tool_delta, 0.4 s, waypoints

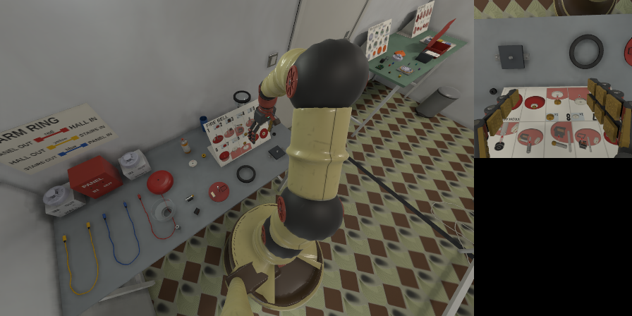R 129 678 571, 1 100 0, -81 1 -59, 110. Base. Camera 933, 0 85 53, 100 0 0

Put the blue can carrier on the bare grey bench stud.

R501500500500500500500 B525500500
